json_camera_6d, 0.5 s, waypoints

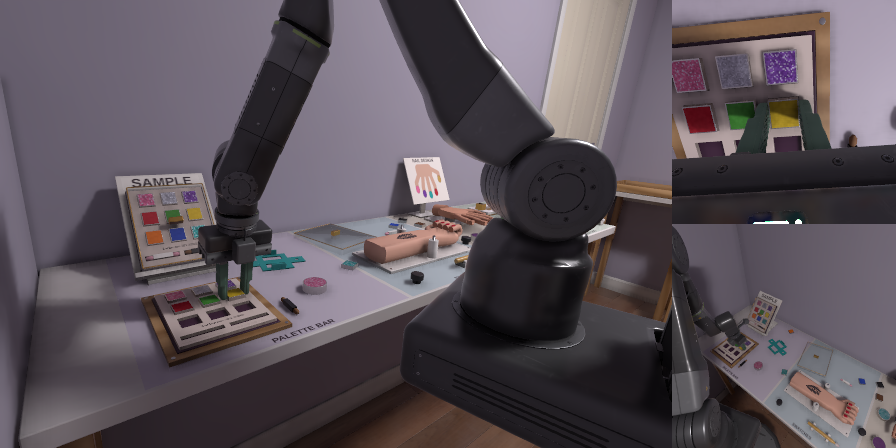R -181 115 637, -15 90 40, 81 -12 58, 29. Base. Camera 318, 5 -96 -27
{"arm": {"position": [-0.181, 0.115, 0.637], "rotation": [-0.571, -0.409, 0.712, 0.807, -0.120, 0.579], "gripper": 0.029}, "base": [0.000, 0.000, 0.000]}

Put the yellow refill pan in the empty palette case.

{"arm": {"position": [-0.181, 0.116, 0.637], "rotation": [-0.572, -0.410, 0.711, 0.806, -0.119, 0.580], "gripper": 0.044}, "base": [0.000, 0.000, 0.000]}
